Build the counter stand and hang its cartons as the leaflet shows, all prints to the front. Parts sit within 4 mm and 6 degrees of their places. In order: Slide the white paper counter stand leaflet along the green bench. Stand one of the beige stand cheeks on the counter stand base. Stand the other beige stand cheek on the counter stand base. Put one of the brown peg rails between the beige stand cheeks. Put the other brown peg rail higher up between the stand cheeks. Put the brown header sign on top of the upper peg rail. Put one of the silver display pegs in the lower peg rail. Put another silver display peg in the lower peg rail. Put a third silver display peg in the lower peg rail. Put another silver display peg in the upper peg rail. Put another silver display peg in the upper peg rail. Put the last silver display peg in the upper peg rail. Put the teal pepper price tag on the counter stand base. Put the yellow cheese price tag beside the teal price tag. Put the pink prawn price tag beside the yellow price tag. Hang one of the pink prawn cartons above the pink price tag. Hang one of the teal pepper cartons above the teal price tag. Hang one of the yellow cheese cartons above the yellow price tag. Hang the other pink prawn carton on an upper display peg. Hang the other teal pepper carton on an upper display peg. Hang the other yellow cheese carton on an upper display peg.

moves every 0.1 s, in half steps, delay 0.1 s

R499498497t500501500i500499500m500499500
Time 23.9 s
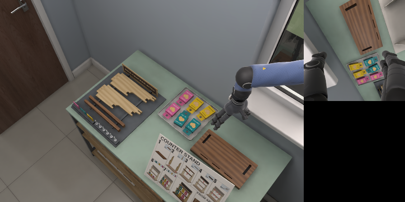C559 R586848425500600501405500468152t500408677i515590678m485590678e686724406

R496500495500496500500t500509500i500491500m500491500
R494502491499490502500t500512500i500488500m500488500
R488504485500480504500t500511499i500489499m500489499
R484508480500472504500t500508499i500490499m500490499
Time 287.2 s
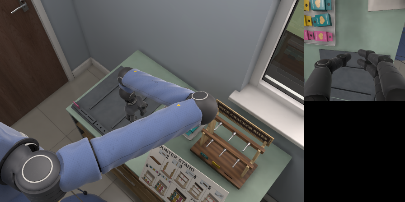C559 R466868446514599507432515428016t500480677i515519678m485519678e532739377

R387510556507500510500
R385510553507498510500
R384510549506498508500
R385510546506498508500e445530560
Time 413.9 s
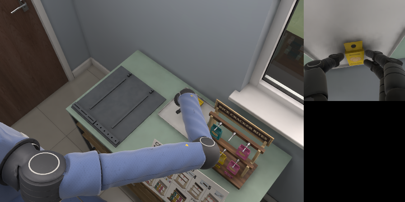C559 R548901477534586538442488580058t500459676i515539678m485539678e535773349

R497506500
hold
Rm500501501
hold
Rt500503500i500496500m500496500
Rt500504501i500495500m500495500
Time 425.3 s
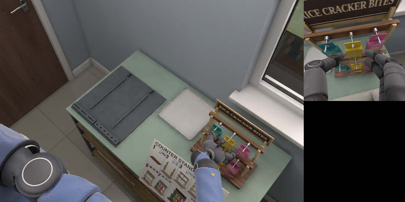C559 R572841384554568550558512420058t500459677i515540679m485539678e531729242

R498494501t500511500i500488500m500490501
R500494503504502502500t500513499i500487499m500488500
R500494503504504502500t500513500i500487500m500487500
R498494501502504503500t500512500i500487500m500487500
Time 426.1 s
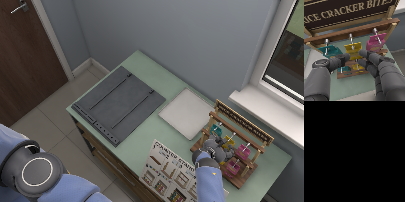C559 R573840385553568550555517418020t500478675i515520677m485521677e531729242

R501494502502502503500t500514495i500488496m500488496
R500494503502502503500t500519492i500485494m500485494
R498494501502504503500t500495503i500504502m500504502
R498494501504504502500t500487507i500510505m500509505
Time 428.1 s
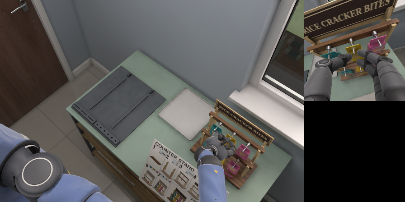C559 R574838387552568551550524417013t500482677i515517678m485517678e531729242

hold
hold
hold
hold
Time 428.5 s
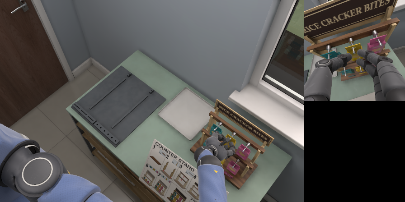C559 R574838387552568551550524417013t500482677i515517678m485517678e531729242

hold
hold
R492482493t500498500i500501500m500502500
R485466486t500490500i500510500m500510500
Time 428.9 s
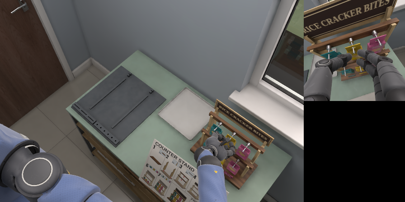C559 R574838387552568551550524417013t500482677i515517678m485517678e531729242

R478446477t500482500i500518500m500518500e471504451
R469434471501500502500t500480500i500521500m500521500e466508441
R460422460
R451424451
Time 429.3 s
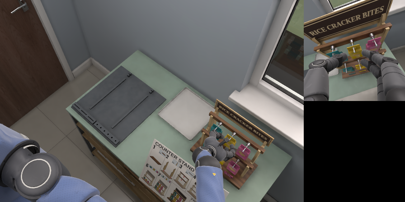C559 R571829383552568552550525417046t500465677i515533678m485533678e526729234

R450432450
R450434452
R451438454
R456444458e452508446
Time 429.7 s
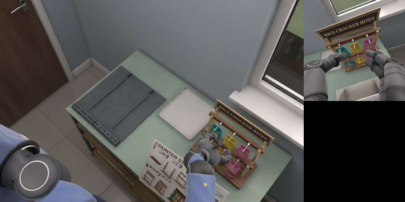C559 R561815373552568552550525417060t500458677i515541678m485541678e516730220

R468458467e462508459
R479470478e474506472
R487484490e485504484
hold
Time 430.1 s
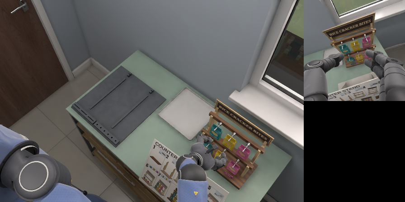C559 R554806366552568552550525417060t500458677i515541678m485541678e508732212

hold
hold
hold
hold
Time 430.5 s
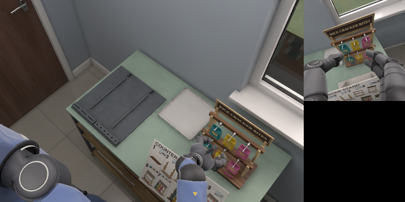C559 R554806366552568552550525417060t500458677i515541678m485541678e508732212

hold
hold
hold
hold
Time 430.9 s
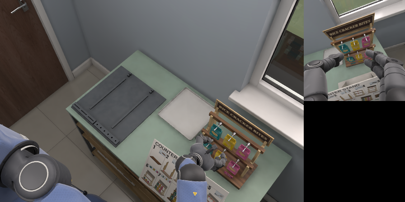C559 R553806365552568552550525417060t500458677i515541678m485541678e508732212

hold
hold
hold
hold
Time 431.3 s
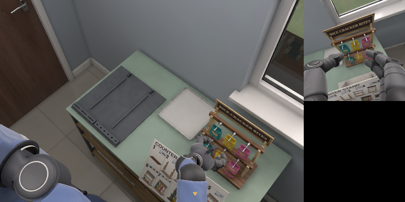C559 R553806366552568552550525417060t500458677i515541678m485541678e508732212

done
